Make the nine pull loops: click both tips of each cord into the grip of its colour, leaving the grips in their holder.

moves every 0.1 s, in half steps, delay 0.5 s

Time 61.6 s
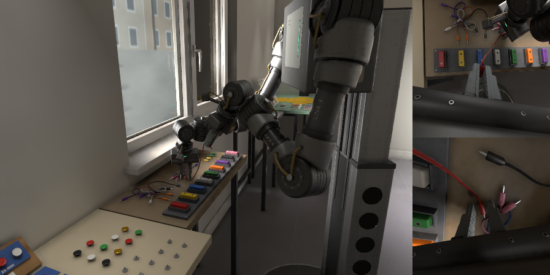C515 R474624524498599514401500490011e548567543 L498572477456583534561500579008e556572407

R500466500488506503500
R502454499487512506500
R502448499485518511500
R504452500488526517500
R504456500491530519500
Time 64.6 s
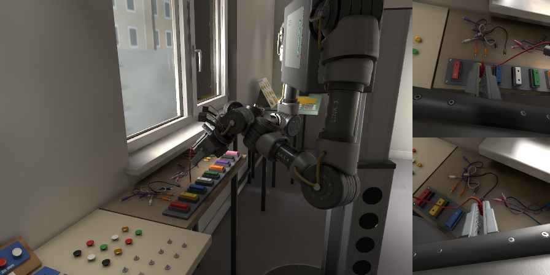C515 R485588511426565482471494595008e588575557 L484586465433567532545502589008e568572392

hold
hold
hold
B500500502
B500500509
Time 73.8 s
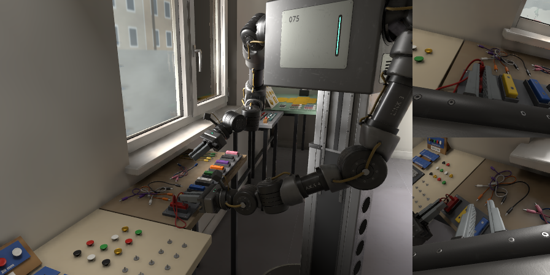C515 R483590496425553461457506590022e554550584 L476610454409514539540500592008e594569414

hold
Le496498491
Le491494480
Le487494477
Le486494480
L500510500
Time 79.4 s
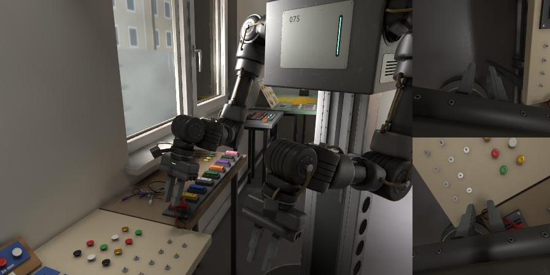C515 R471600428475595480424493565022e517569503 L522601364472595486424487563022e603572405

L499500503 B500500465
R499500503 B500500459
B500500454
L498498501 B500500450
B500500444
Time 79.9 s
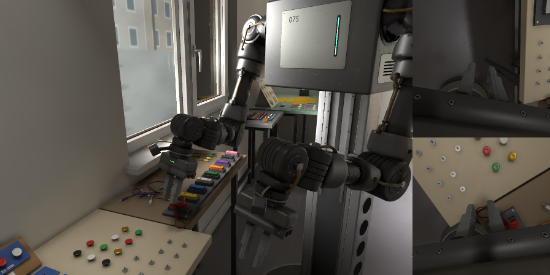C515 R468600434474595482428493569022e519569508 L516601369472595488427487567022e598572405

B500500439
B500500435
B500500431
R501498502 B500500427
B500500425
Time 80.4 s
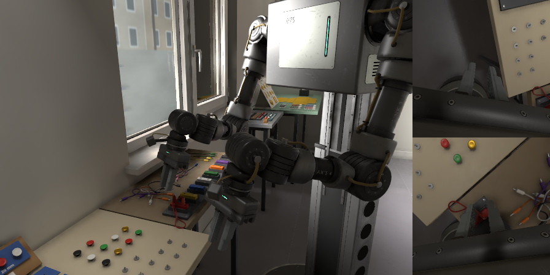C515 R462600458471595486440493580022e526569522 L498600385470595493440487579022e585571406

R501500502 B500500422
L501500502 B500500420
B500500417
B500500417
L500500500 B500500416
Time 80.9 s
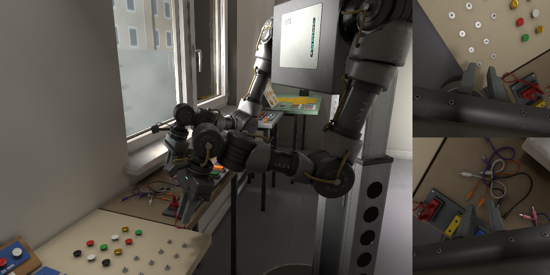C515 R462600495469595494463493593022e540569541 L477600415469595501462487592022e566571413

B500500415
B500500415
B500500417
B500500419
B500500421
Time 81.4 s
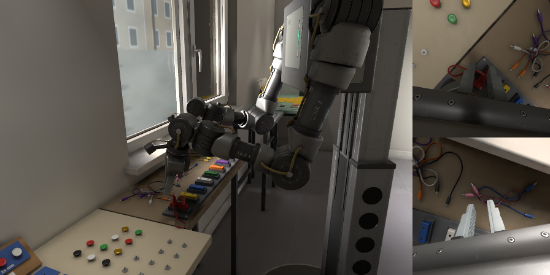C515 R473600536469595504493493600022e562569556 L463601456471595510492487599022e547571427

B500500422
B500500424
B500500429
B500500432
B500500436
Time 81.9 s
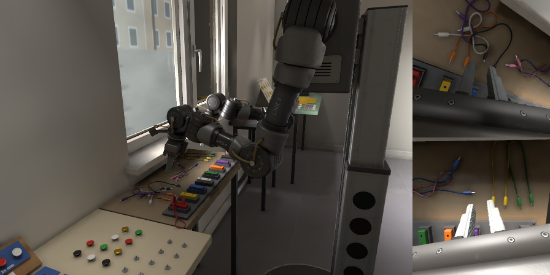C515 R498600573471595514525493597022e588569564 L463601500476595519524487596022e533571446

B500500439
R499500498 L499500498 B500500444
B500500450
B500500456
B500500461
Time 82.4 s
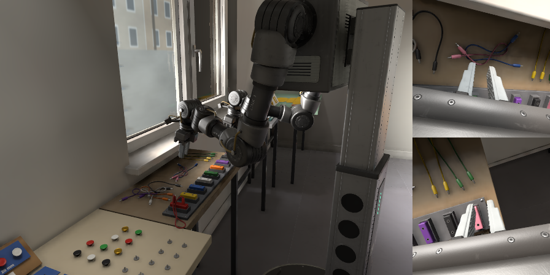C515 R528600598476595521551493586022e611569564 L474601537482595525549487586022e527571465

B500500467
R498500501 L499500498 B500500473
B500500478
R497498499 B500500485
L499498498 B500500492
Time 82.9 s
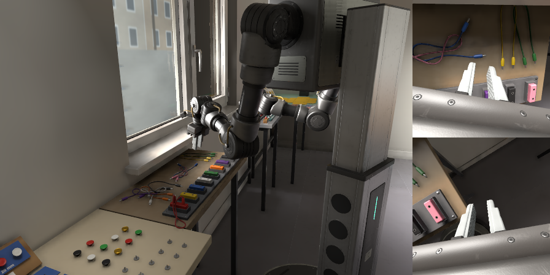C515 R552600610481595525566493574022e627569561 L488601561487595528565487575022e526572479

hold
hold
hold
hold
L501508502496496497500
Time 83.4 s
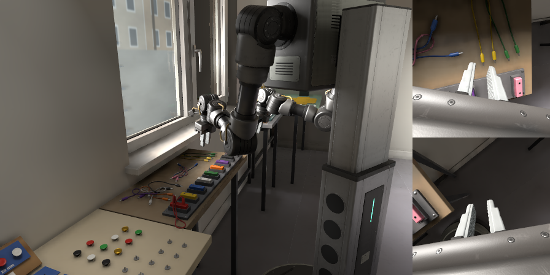C515 R563600613483595527573493569022e633569559 L495601570489595529571487569022e526572484

L500518504490490493500
L498530510484482490500
L497538512481474487500
L499542512480472485500
L499544512479472483500
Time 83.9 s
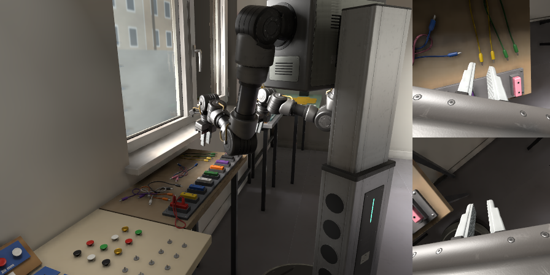C515 R563600613483595527573493568022e633569559 L495601570490595528571487570022e526571485

L499544512477474484500
L501542513480476485500
L500540509482480486500
L501536506487486486500
L499530503493494490500
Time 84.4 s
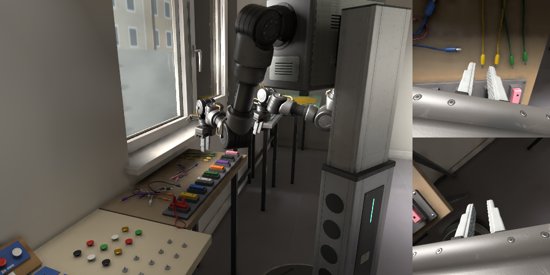C515 R563600613483595527573493568022e633569559 L494611573498600510552493585022e523567495

L500524500497498493500
L502516499497500495500
L500506500
hold
hold
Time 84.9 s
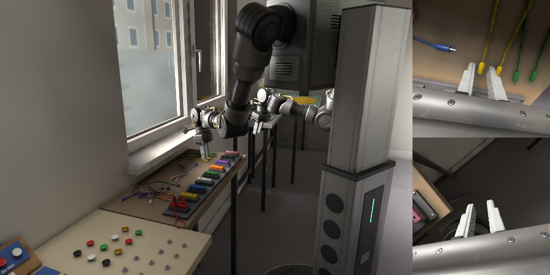C515 R563600613483595527573493568022e633569559 L494622575510599496538500592022e521561507

hold
L500502500500500500478
hold
hold
hold
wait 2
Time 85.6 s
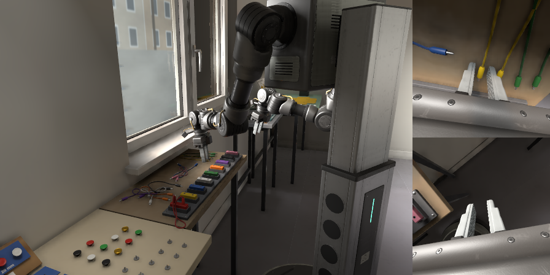C515 R563600613483595527573493568022e633569559 L495624575513599495538500592022e521560508

hold
hold
L500494500502500504500
L500482500503500507500
L506468504508504512500
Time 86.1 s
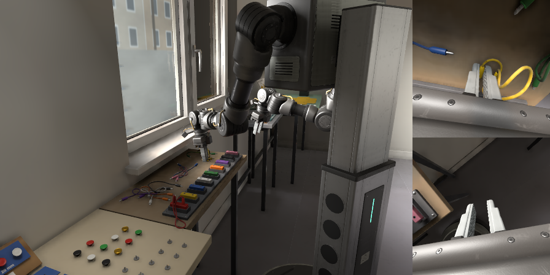C515 R563600613483595527573493568022e633569559 L495624575513599494538500592009e521560509

L518460509513512514500
L532458516518518516500
L541462523520524515500
L548468526522528514500
L548470528524528513500
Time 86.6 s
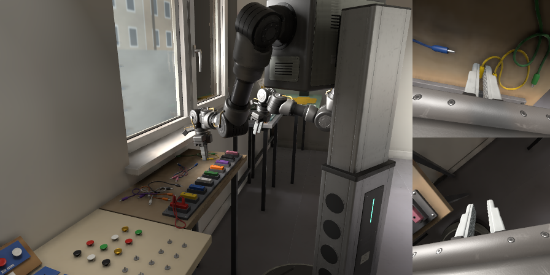C515 R563600613483595527573493568022e633569559 L495620575508600497539499592009e522562506

L550470527524528513500
L550468527523528511500
L550468527523526511500
L550468527524526513500
L549470525524524513500
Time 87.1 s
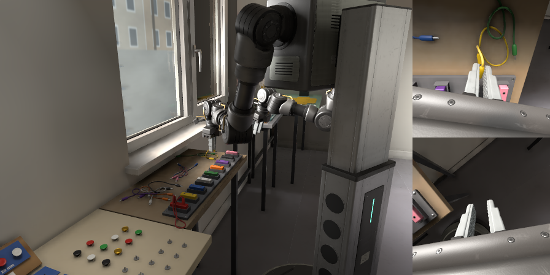C515 R563600613483595527573493568022e633569559 L506610581495599516559490580009e526567497

L544472524520522510500
L533478518514518507500
L518488511509510505500
L506496504
hold
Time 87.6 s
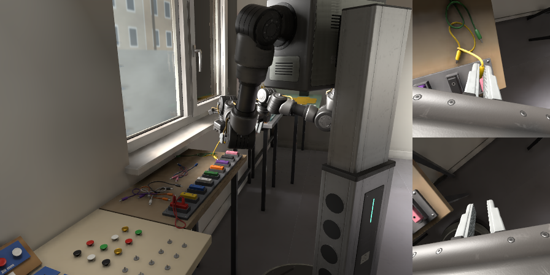C515 R563600613483595527573493568022e633569559 L519602588490592539578483560009e527569491

L500500500
hold
hold
B500500503
B500500514
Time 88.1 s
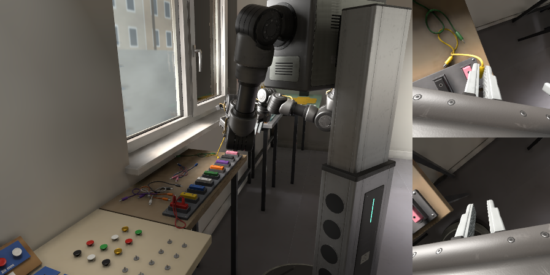C515 R563600613483595527573493568022e633569559 L524599591490588546583482552009e527570490

B500500529
R496500497 L496500497 B500500544
B500500555
R496498497 L496500497 B500500564
R497498499 B500500570
B500500571
